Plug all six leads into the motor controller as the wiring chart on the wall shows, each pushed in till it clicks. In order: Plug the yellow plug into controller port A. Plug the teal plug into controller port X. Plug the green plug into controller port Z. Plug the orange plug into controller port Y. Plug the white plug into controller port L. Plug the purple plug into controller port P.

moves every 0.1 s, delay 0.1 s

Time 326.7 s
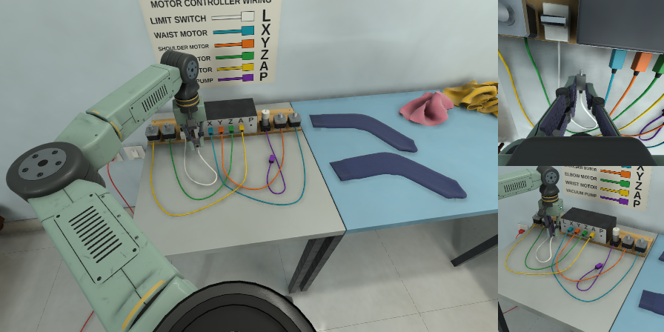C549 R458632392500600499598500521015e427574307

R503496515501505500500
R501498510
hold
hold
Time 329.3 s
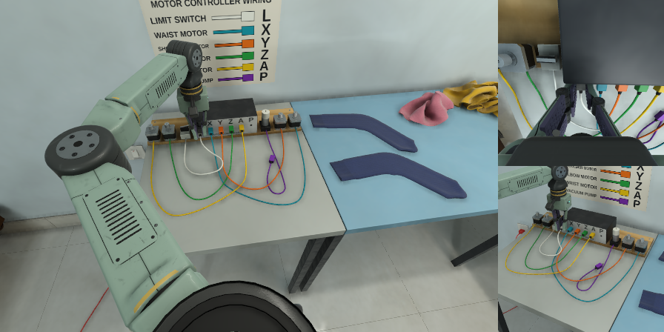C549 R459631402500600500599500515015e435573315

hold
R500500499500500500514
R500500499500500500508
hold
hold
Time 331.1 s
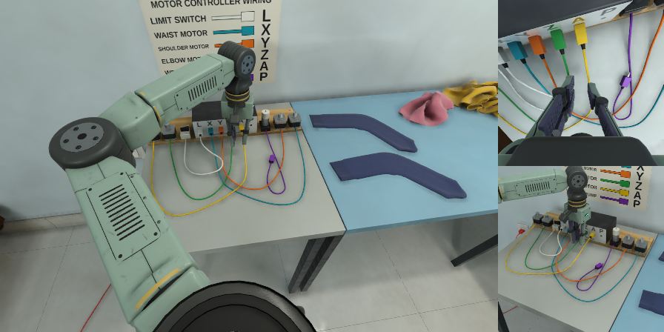C549 R494628388500600500599500489023e438572318

R544514487500511500500
R535513490500507500500
R526512493500503500500
R516510496
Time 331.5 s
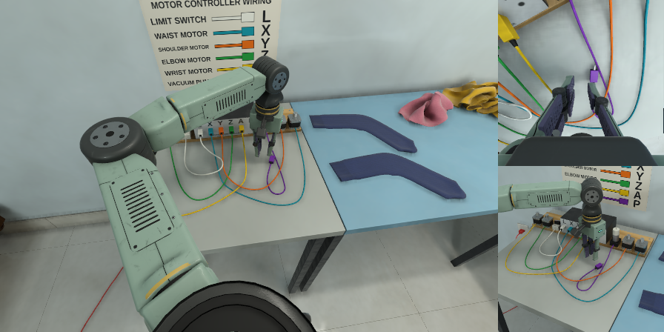C549 R512634383499600500597501474023e445575323

R510508497
R504505499500500499500
R501501500
hold
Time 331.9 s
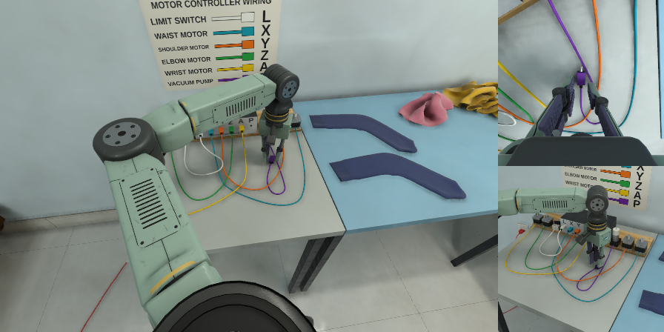C549 R517638381500600500597500474023e447577325

hold
R500505500
R500510500500501500500
R500511500
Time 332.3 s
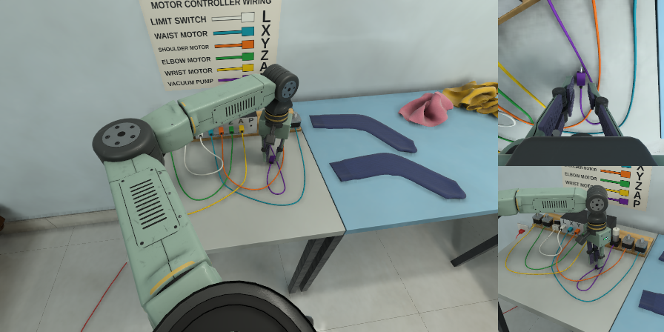C549 R517638382500600500597500474023e447577324

R500508500
R500506500
R500504500
R500502500
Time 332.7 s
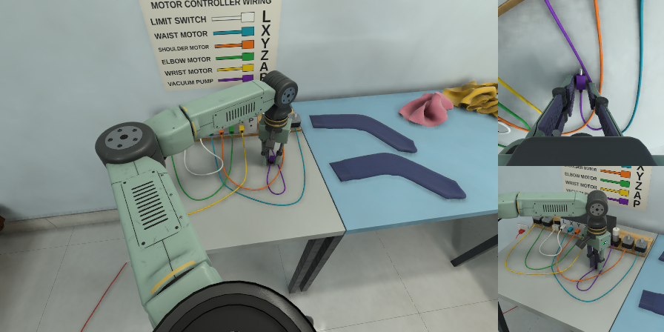C549 R517642381500600500596500473023e447579324

R500501500
R500500500500500500477
hold
hold
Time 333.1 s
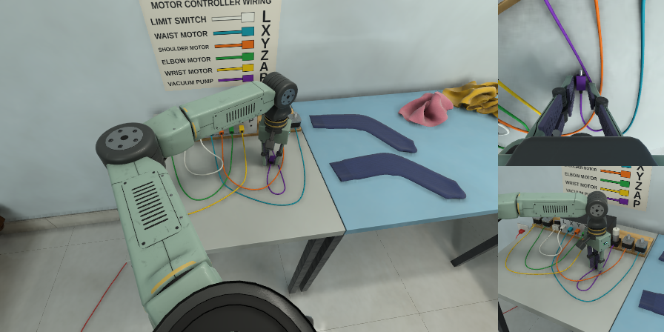C549 R517642381500600500596500473022e447579324

hold
hold
hold
hold
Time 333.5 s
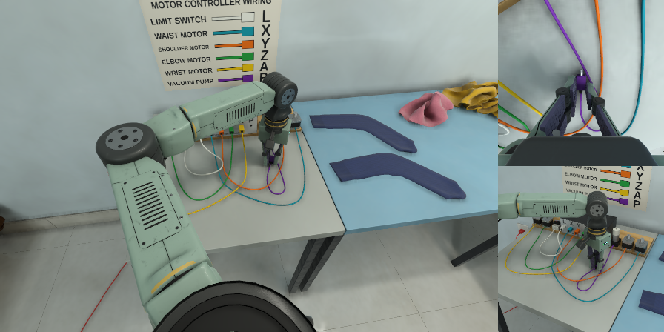C549 R517642381500600500596500473015e447579324

hold
R499497501
R497493503500499500500
R493489509500496500500
R489487514500492500500
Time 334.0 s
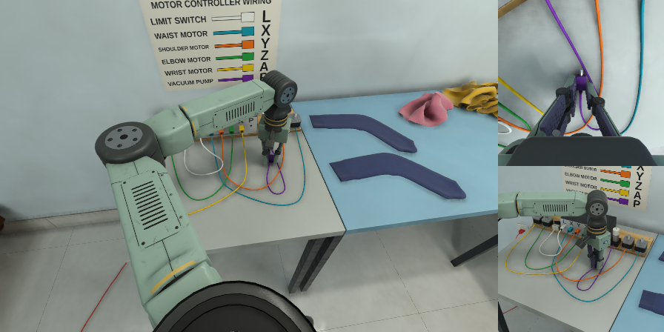C549 R517641382500600500596500473015e447579324

R484487520499487500500
R481487525500483500500
R482488526500483500500
R483490525500484501500
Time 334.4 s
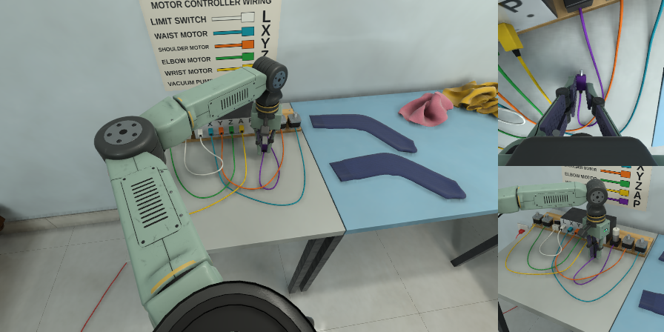C549 R511636390500600499600500491015e448576325

R486493521500486501500
R488495519501488500500
R492497516501492500500
R493498513
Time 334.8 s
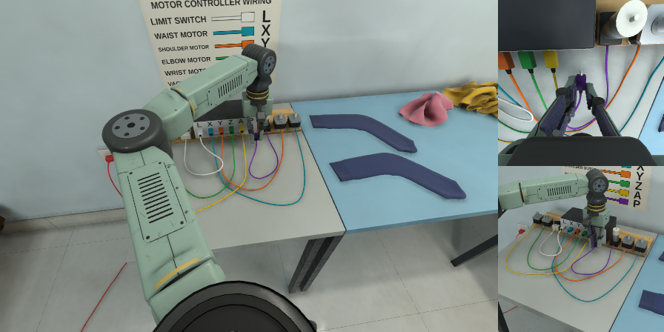C549 R505632399500600499599500512015e451574327

R496499509
R498499506
R500499503
R500500501500499500500
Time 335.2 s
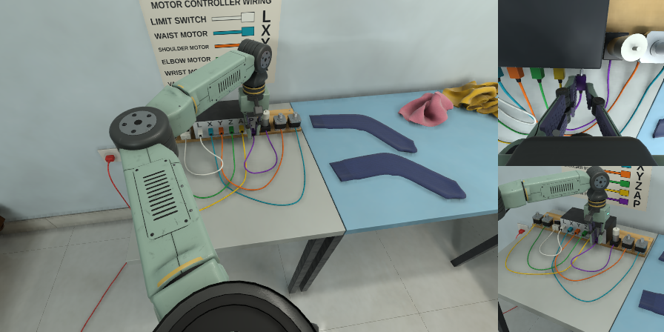C549 R503632404500600499599500515015e454574328

R500500500
hold
R500500501
R499500503
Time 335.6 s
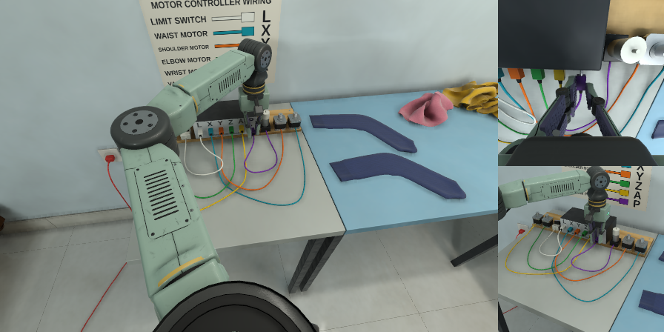C549 R503632404500600499599500516015e454574328

R499500505
R499500505501500500500
R500500505
R499500506
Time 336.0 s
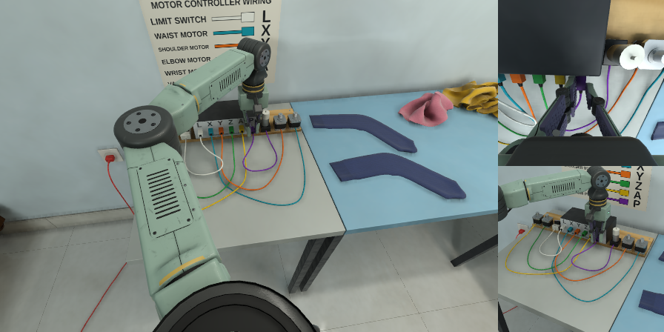C549 R502632406500600500599500516015e455574329

R499500507
R499500507
R499500508
R498500509
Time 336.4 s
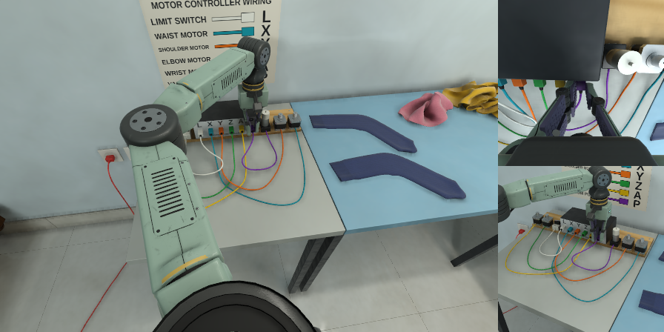C549 R502632408500600499599500516015e457574330

R499501508
R499500506
hold
hold
R499501503
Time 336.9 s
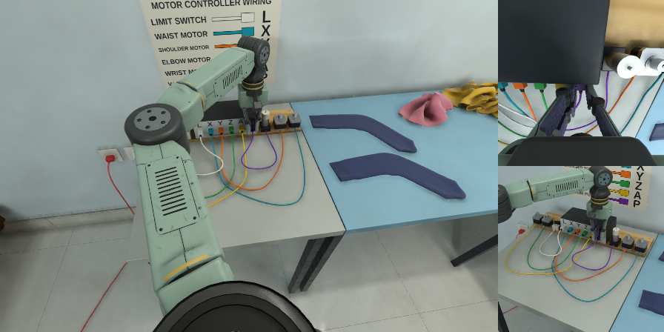C549 R502632409500600498599500516015e459574331

R500501500
R500500499
R500500499
R500500499
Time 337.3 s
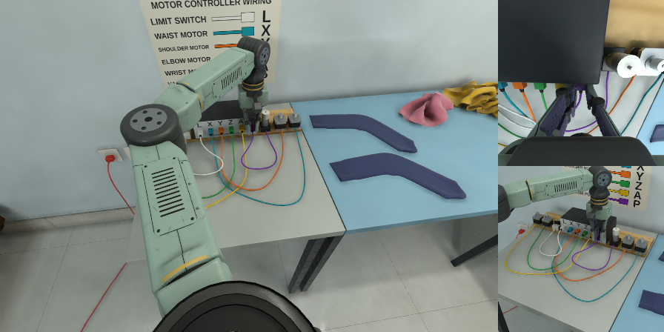C549 R502632408500600500599500516015e457574330

hold
hold
R500500499499500500514
R500500499499500500508
hold
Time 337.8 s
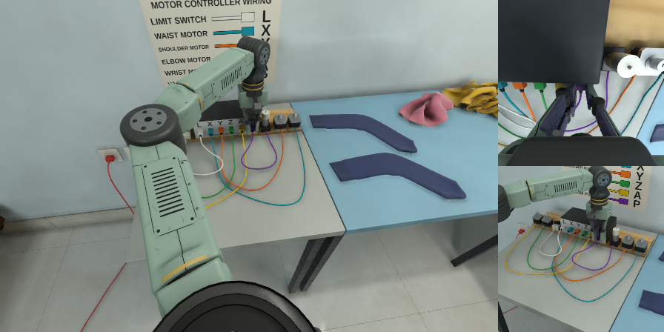C549 R502632408500600500599500516017e457574330

hold
hold
hold
R500492498
R500483495
